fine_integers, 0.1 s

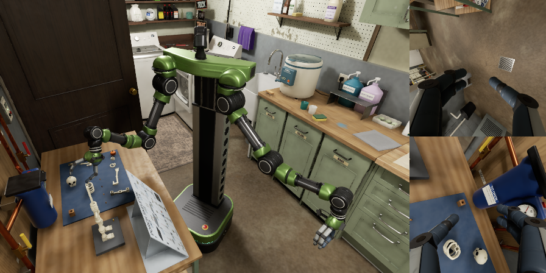R 689 -318 206, 79 -11 -61, 44 -58 68, 67, tips 0 -43 146, 12 42 147, -12 41 146. L 329 834 102, 61 -17 -78, -65 46 -61, 40, tips 0 29 146, 12 -28 147, -12 -28 147. Base. Camera 1125 692 1069, -71 -43 -55, -52 85 2
68851,-31770,20558,22085,10571,10156,6736,0,-4296,14575,1151,4151,14660,-1152,4148,14648,32933,83409,10236,-12764,22504,-6460,3991,0,2911,14565,1152,-2810,14692,-1151,-2768,14671,0,0,0

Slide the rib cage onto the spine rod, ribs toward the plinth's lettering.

66578,-36056,16738,26052,5314,8032,6775,0,-4322,14576,1151,4130,14649,-1151,4142,14643,32943,83427,10215,-12765,22503,-6458,4003,0,2841,14591,1151,-2847,14684,-1152,-2744,14699,-2,-4,-1
